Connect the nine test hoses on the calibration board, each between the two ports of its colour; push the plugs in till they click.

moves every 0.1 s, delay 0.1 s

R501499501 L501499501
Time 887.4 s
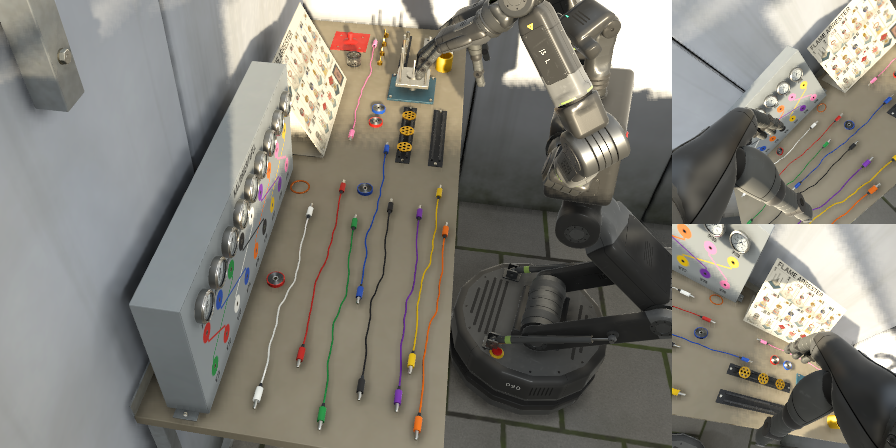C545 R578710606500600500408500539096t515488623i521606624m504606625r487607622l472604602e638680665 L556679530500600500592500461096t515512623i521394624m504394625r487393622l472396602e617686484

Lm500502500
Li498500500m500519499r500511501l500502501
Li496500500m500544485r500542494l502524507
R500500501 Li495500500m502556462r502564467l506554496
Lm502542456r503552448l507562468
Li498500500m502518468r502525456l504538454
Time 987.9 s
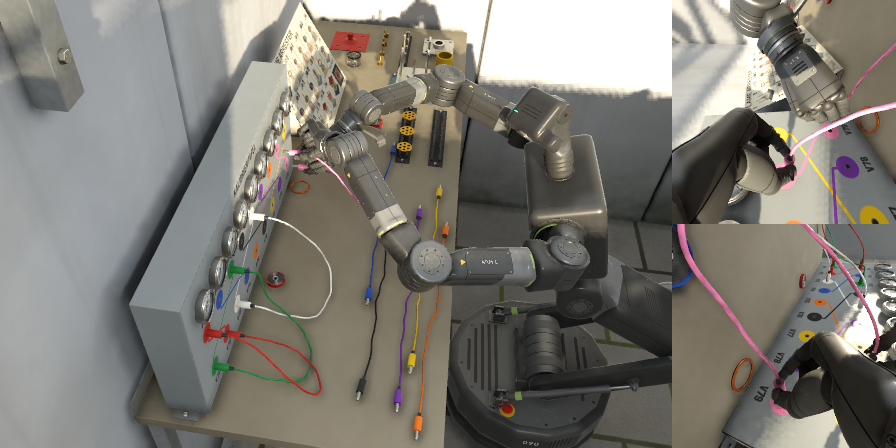C545 R480782582425564518483507402002t514535624i516559625m506545563r490543556l478542551e578759645 L476753563426564522483514402003t514466624i516441626m507455562r490456555l478458551e545758472

R501498500
hold
hold
hold
R500499500500501500500 L499498500
R498499500500501499500t501512496 L498498500500500499500
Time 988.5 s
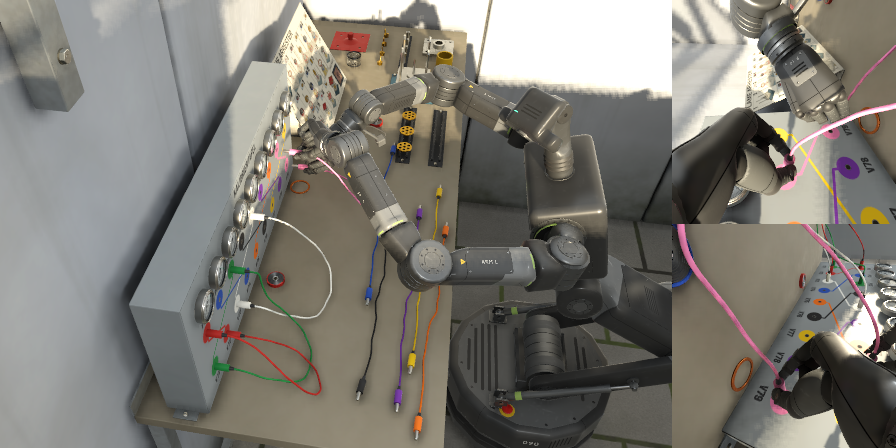C545 R480782582425564518483507402002t514535624i516559625m506545563r490543556l478542551e578759645 L476753563426564522483514402003t514466624i516441626m507455562r490456555l478458551e545758472

R496498501500501499500 L496497501
R494498501 L495497502500499499500
R493499501500501500500 L493498502
R493499501 L493499501
R494499501 L493499500
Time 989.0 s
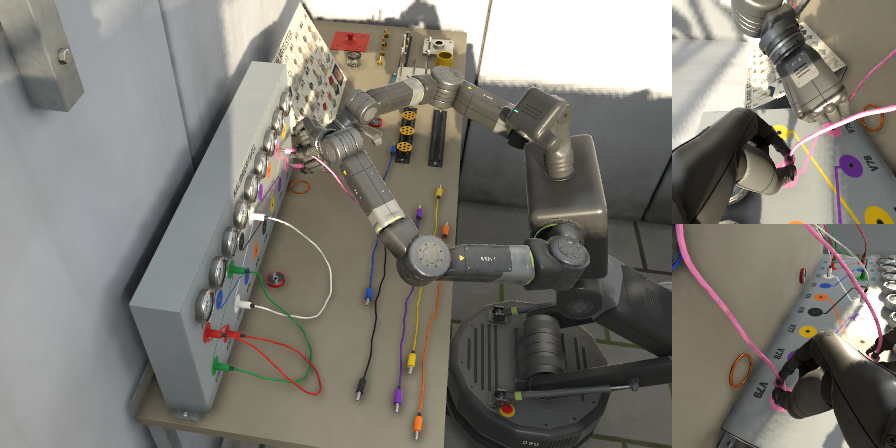C545 R477782583426565519481507402002t513535624i516560625m506545563r490543556l478542551e577759643 L473753564427565521484514402003t514466624i516441626m507455562r490456555l478458551e545758475

R495499501 L495499500
R497498501 L498499500
hold
Rt501512496i502487496 L500499499
Rt501511496i502489496
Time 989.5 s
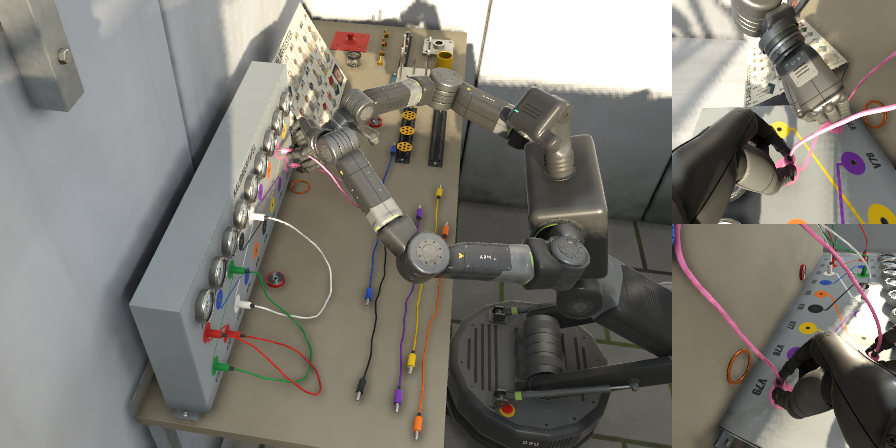C545 R475782584426565519481507402002t514535624i516560625m506545563r490543556l478542551e576760642 L471753564427565521484514402003t514466624i516441626m507455562r490456555l478458551e545758477

Rt501512496i502487496
Rt502515495i503485494 Lt502486496i502514495
R499500500t501511496i501489496 L499499499t503482494i503518493
R496500502t502514495i502486495 L495500499t503479492i503521491
R493500503t501513496i501488496 L492500499t504477491i504523490
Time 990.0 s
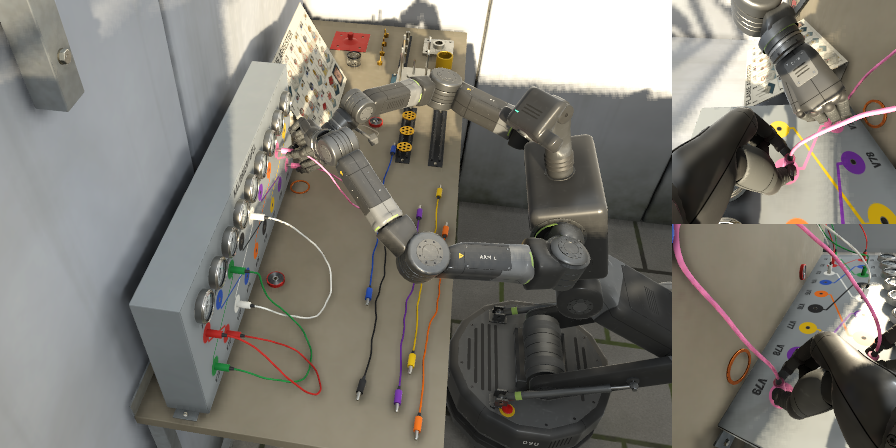C545 R475782584426565519481507402002t514535624i516559625m506545563r490543556l478542551e576760641 L471753564427565521484514402002t514466624i517442626m507455562r490456555l478458551e545758478

R491500503t502516495i503485495 L490501500t504474489i505525488
R491501503t501519493i503483493 L490501500t503473488i505526487
R493501502t502521492i503480492
Rt502524490i503478490 L495500498
Rt503526489i505476489
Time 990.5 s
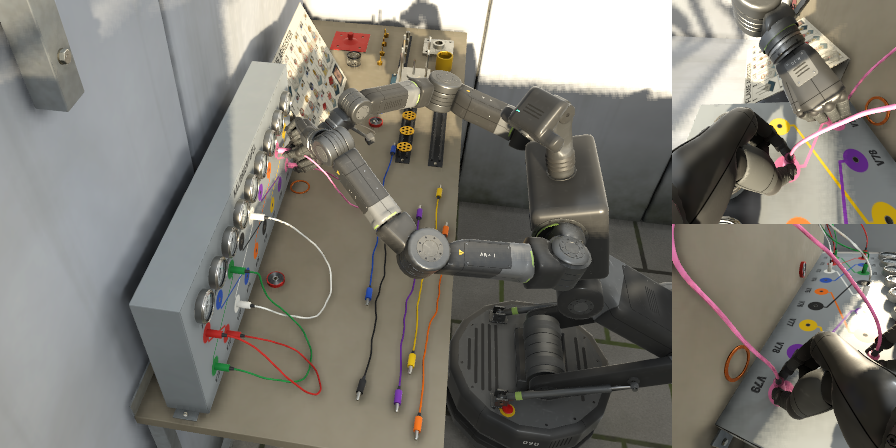C545 R473782584426565519481507402001t514535624i516559625m506545563r490543556l478542551e575761640 L469753564427565522484514402002t515465624i517442625m507455562r490456555l478458551e545758480

hold
Ri502475488
hold
hold
R495501503t503529487i505472486 L493501498t504470486i505530484
R492501505t503532485i505469484 L490502498t504468484i506533482
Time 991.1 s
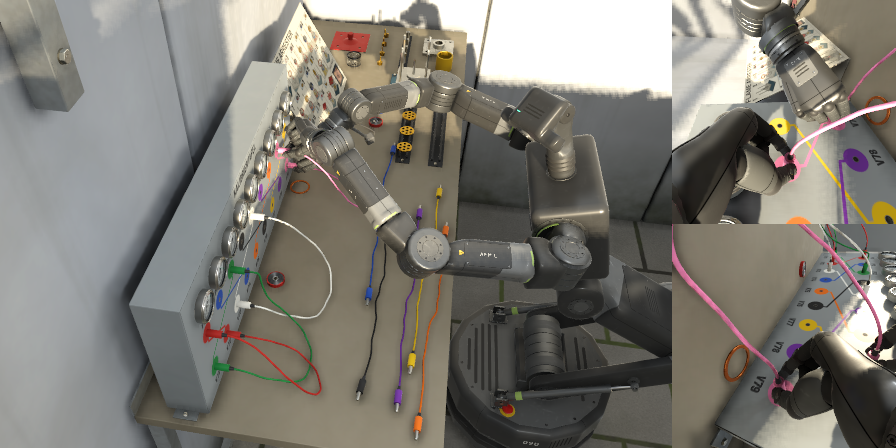C545 R472782584426565519481507402001t514536624i517559625m506545563r490543556l478542551e574761639 L469753564427565522484514402002t515465624i517442625m507455562r490456555l478458551e545758480

R489502506t503532484i505469483 L487502498t504467484
R486502507 L483503497i506533482
R484503508t505532484i505469483 L481504497
R483504509t504532484 L480505496
L481506497
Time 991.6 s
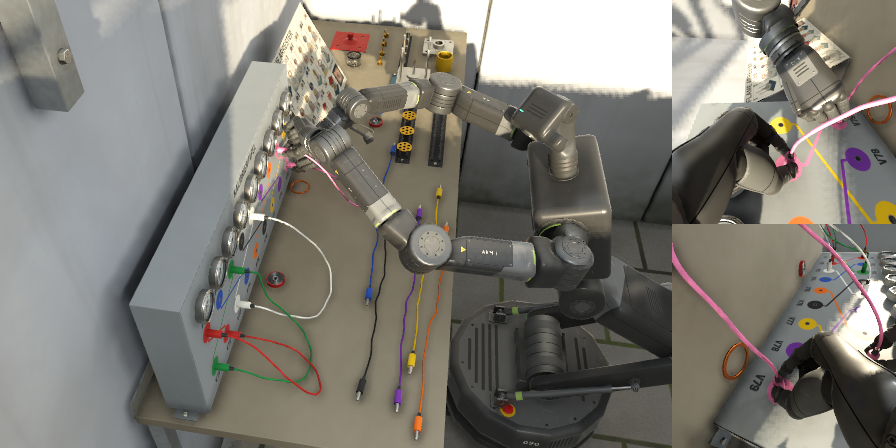C545 R471781585426565518482507402000t516537623i517559625m506545563r490543556l478542551e573762637 L468752564428565522483514403001t518465624i517442625m507455562r490456555l478458551e545757483

L485505496
hold
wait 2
R489503507t501516494i502482493 L487505496t500482494i502518493
R491502506t499500500i500499500 L489504497500499500500t499500500i500501500
R495501504500501500500t500499500i500501500 L493502497t500501500i500499500
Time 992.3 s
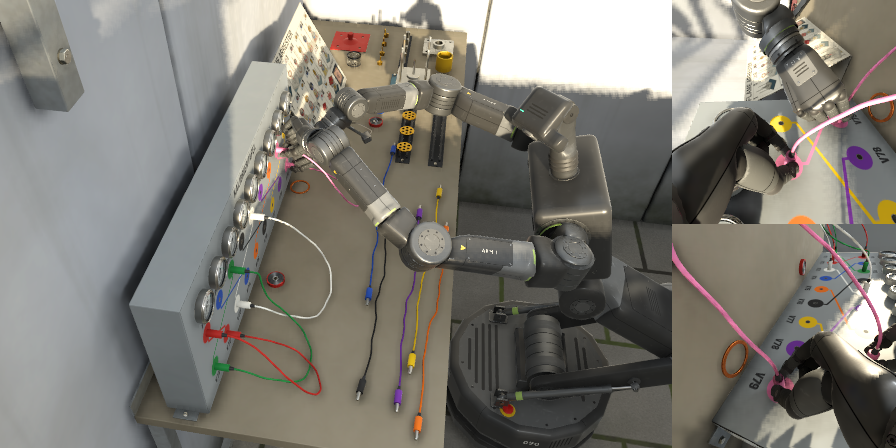C545 R470781585426565518482507402000t517538623i517561625m506545563r490543556l478542551e573762637 L467752565427565523482514403001t519464624i516441625m507455562r490456555l478458551e544757485

R501499500t499498500i500501500 L499500498t499502500i501499500
R512493497t500498500e507491509 L508497497500499499500t499502500i500499500
R522487496e511488514 L518494495t500502500i500498500
R534480496500499501500t500499500e516485520 L531491491500500499500e503496474
R544477496 L543489487i500500499
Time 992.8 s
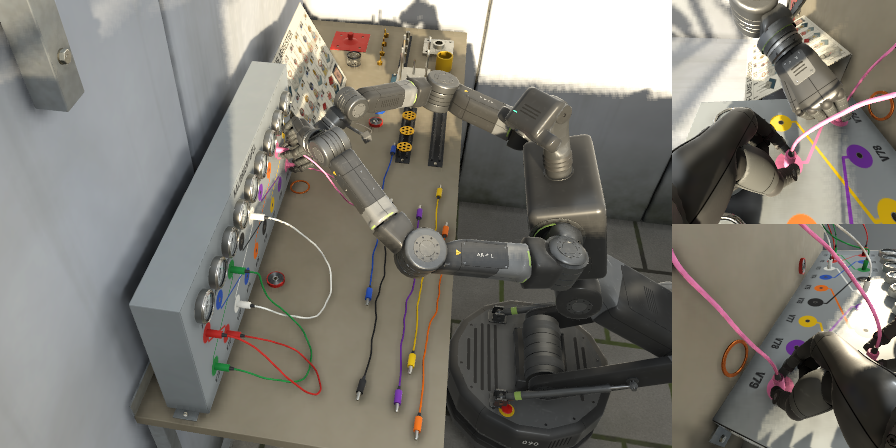C545 R472781585427565519481507402004t517535623i516564626m506545563r490543556l478542551e575759640 L468752564427564522483514403007t518468624i516437626m507455562r490456555l478458551e544758480

R548479498500502500500t500497501m500499504r500498502l500499501 L549492484500498500500t499501500m500501502r500501501l500501501
R547483500500505498500t499496501i499500500m500500506r500498506l501498505 L550497484499496499500t498501500m500501506r500503503l500500503
R539487501500510496500t499496501m500497505r500500505l500499504 L546500486498491496500t497502500i499499500r500501505l500501504
R531490502500514495500m500500506r500499503l501498504 L541500487497487494500m500501505r500503505l501502506
R526491502499518495500m500500505r500500502l501498503 L535501485497483493500m499500502r500501507e510481486
